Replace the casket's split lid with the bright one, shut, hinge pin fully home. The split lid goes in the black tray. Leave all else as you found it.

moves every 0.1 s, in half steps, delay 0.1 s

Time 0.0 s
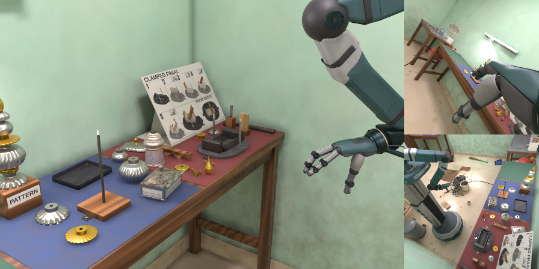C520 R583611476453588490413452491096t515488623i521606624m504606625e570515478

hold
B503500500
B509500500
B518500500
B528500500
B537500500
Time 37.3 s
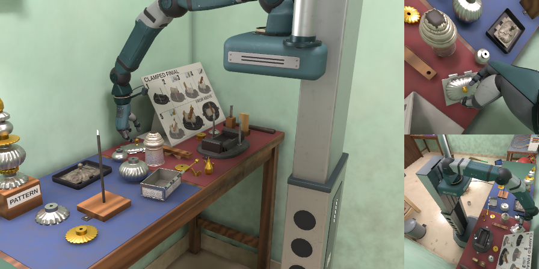C520 R439634618536580548451560437022t515521625i515572626m506544573e482507584

R499494504509558524500m500500501
R501496504507560525500
R503498505504560526500
R501498504504560528500
R503498505501558530500
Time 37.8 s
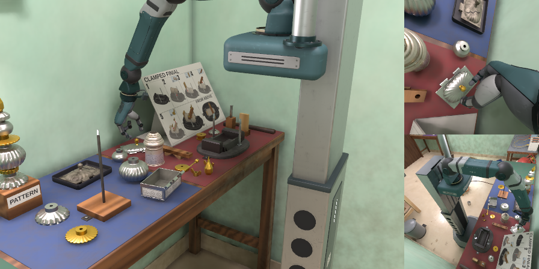C520 R439633619539586531414547480021t515522625i515572626m506543574e484499587

R503498505499558531500
R505498506496556532500
R505498506496556534500
R507500504494552534500
R507500504494548534500
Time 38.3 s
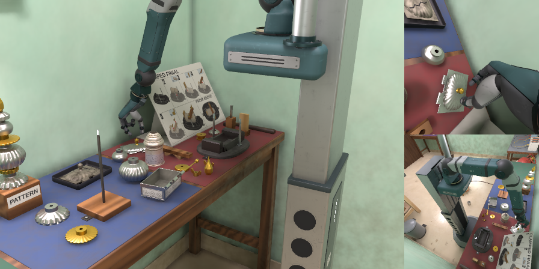C520 R440632619522597510406518530021t515522625i515572626m506543574e486495589

R505500504493542529500
R506502502492532525500
R504502501495522517500
R504500501496512511500
R502500501498506506500
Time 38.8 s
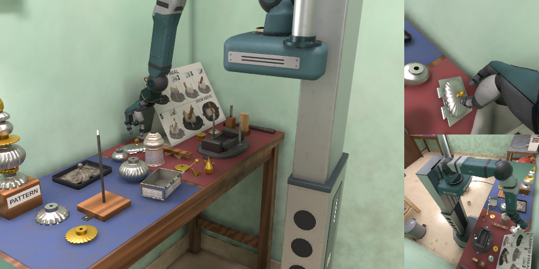C520 R440633620501600500418501557021t515522625i515572626m506543574e487496591

hold
hold
hold
hold
R500510500t500506500i500494500
R500520500
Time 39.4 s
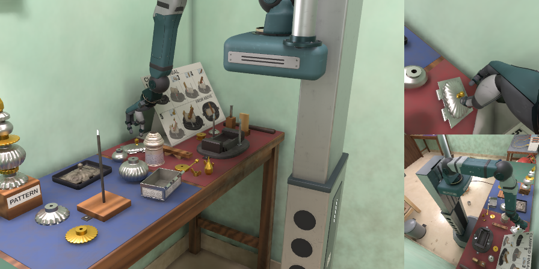C520 R440633620500600500419500559020t515523625i515571626m506543574e487497591

R500528500t500506500i500493500
R499534502t500506500i500493500
R500530500t500505500i500493500
R500518500t500505500i500493500
R500508500t500506500i501493500
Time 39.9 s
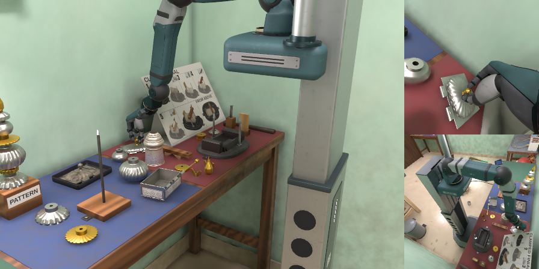C520 R440641620500600500419500559006t515531625i516560626m506543574e486504591

Rt500500499i501493499
Rt500504498i501495498
Rt500509497i501491496m500500498
Rt501516495i502488495m500500497
Ri502487496
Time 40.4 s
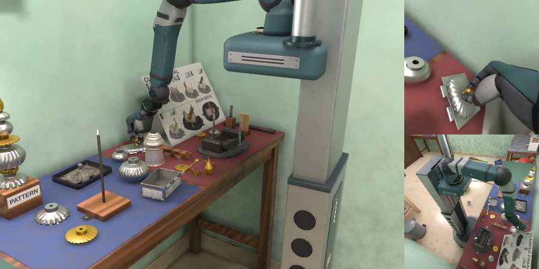C520 R440641620500600500419500559004t515532624i516558625m506544572e486504591

Ri502487496m500500497
Rt501514496m500500497
Ri502487495m500500497
R500492500m500500497
R500482500
R499466496500498500500m500500497
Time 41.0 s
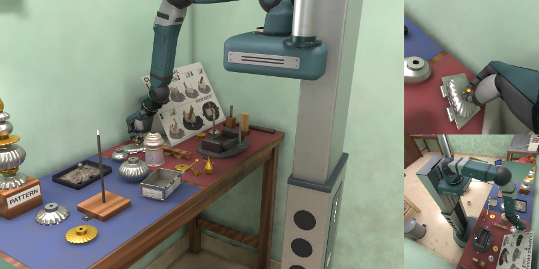C520 R440640620500600500419500559004t515532624i516557626m506544568e486503591

R499448491
R499430483500496500500m500500497
R501416477500494500500
R501406471501494498500
R500402466501492498500t502514496m500501498
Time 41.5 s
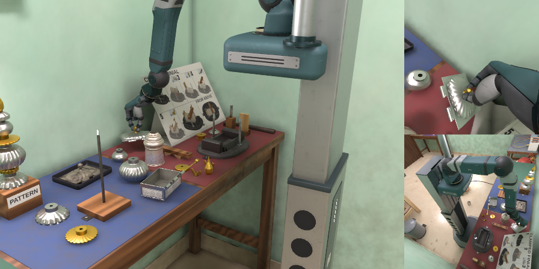C520 R440623616500600501417499556004t515532624i516558626m506544564e487483588

R497400461501492498500
R498400460500492500500
R498406453501490498500
R499414443501488498500
R502426434501486498500
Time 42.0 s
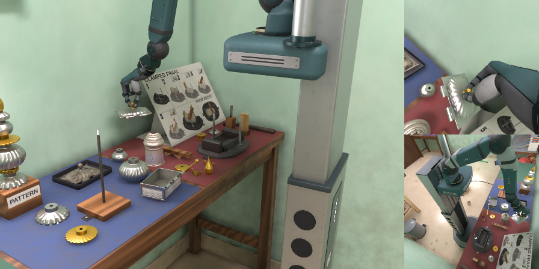C520 R440596604500600502412499548004t516532624i516558626m506545563e493459577

R507444425501484498500
R516468417503480499500
R522486410503480499500
R529506408503480499500
R538520405503478499500
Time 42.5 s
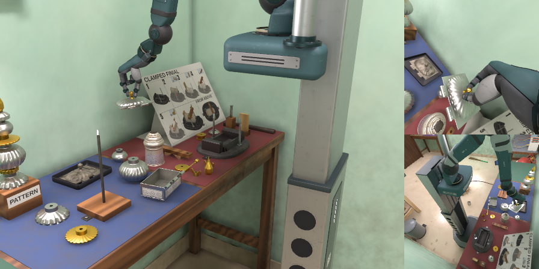C520 R444586583500600504405499533004t516532624i516558626m506545563e495449565

R545528405503478499500
R546532406503476499500
R546534406503474499500
R545536405502474501500
R543542409502474501500
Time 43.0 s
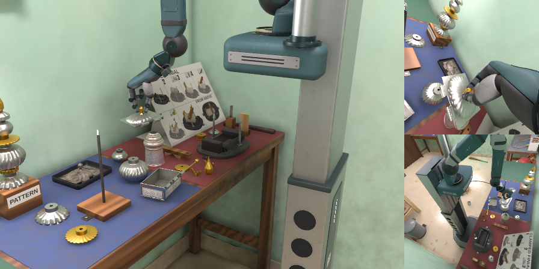C520 R457594559499600508401499510004t516532624i516558626m506545563e487455554

R544548413503474499500
R540552418503474499500
R535554427502476501500
R529550440500480500500
R523542453500484500500
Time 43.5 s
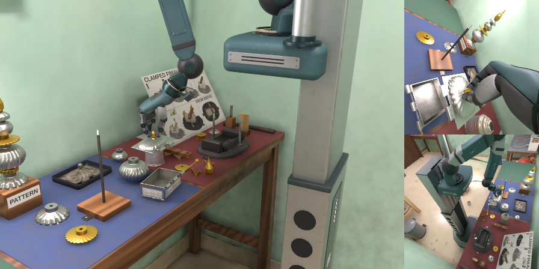C520 R468608538497599510401499486004t516532624i516558626m506545563e477471539

R517530467500488500500
R510518480500492500500
R506508489
hold
hold
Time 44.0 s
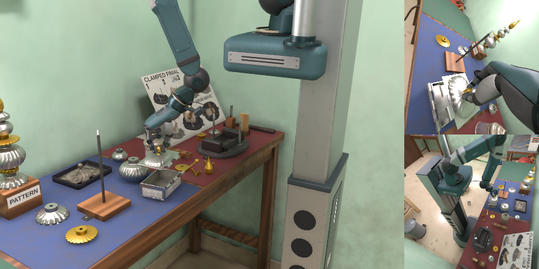C520 R471614532497599510402499478004t516532624i516558626m506545563e475477534

hold
hold
R500510500502498501500
R499522497503494499500
R497534495505492497500
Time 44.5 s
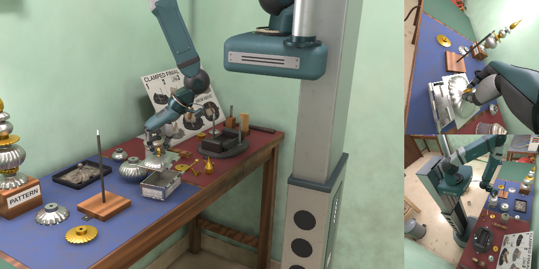C520 R471617531497599511403499476004t516532624i516558626m506545563e474480534

R497542495507490498500
R499538496506490500500
R499526496504492499500
R501516498
R501510498
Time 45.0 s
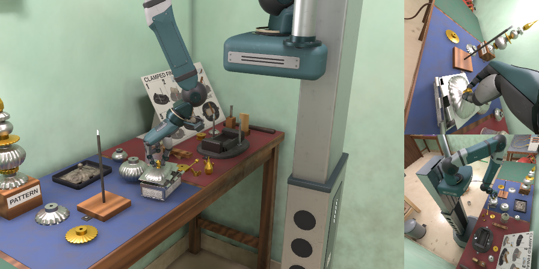C520 R471626530497599515405502469004t516532624i516558626m506545563e472488532

R499504497
R497500495500498500500
R498498493
R499500496
R502502501497504501500
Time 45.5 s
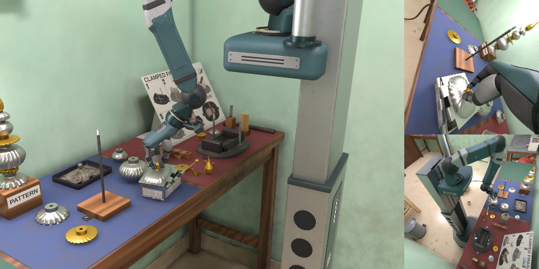C520 R470626529497599515405502468004t515532624i516558626m506545563e472489531

R505504504495508503500
R506502506493510502500
R506502506493510502500
R506504506495508503500
R504504508497506503500
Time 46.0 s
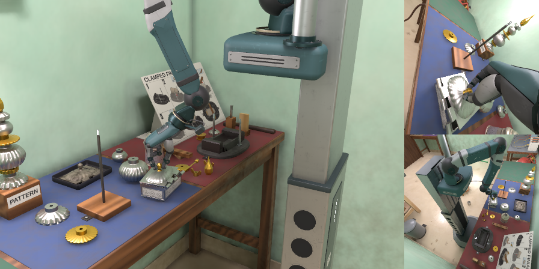C520 R472627530496599510403498476004t515532624i516558626m506545563e472492533

R502506507497504501500
R501506504
R503504503500502500500
R504502501
R506504500501500498500
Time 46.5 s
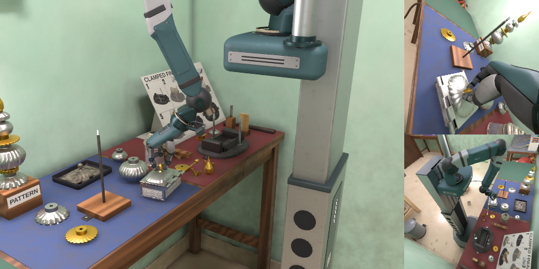C520 R472628531495599509402497478004t515532624i516558626m506545563e471494534

R506504500
R504506499501500496500
R500508500502500494500
R497508501
R496504501501500498500
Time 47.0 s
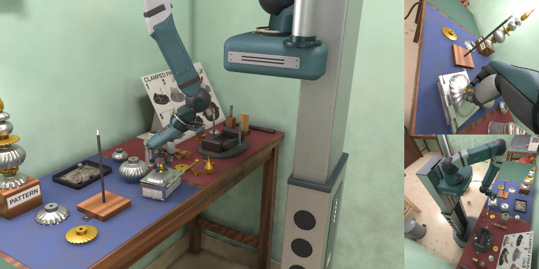C520 R473630531498600510402500478003t515533624i516557625m506545563e471493534

hold
hold
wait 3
R497498501
R497494501t503513496
R500496500
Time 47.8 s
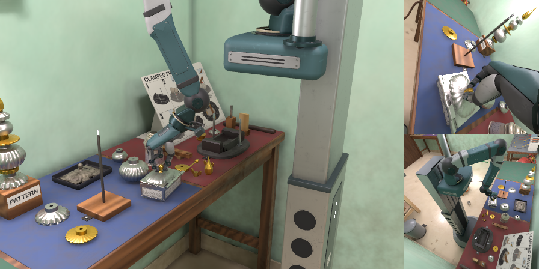C520 R472629531499600510402501478003t515533624i516557625m506545563e472493534

R505498497
hold
R505500497
R504502499
R503504499
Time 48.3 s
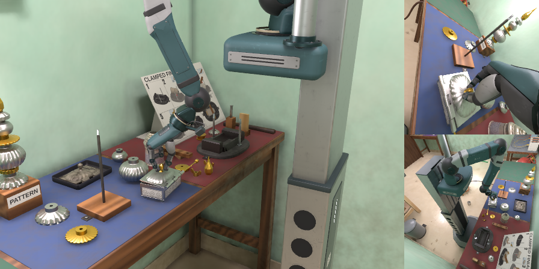C520 R473629531499600509402501478003t516533624i516557625m506545563e472493533

R498504499
R497502501
R497500501
R496500501
hold
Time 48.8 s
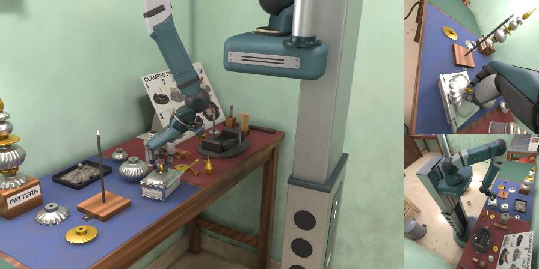C520 R473630531499600510402501478003t516533624i516557625m506545563e471493533

hold
hold
R499500502
hold
hold
Rt502510497i502491497
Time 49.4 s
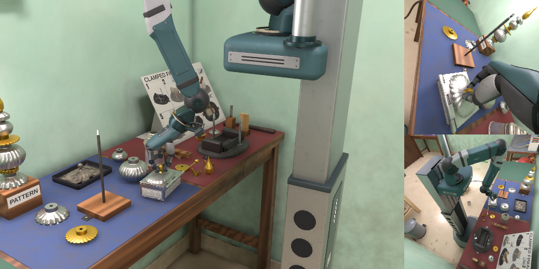C520 R472630531499600510402501478004t516533624i516558625m506545563e471493534

R500498500t501503499i501497499
Rt500499500i500501500
R500498500t500497500i499503500
R500496500t500495500i499505500
R500494500t500488500i499514499m500499505
R500490500t499491500i499512500m500499504
R499482502t499495500i499508500m500499508
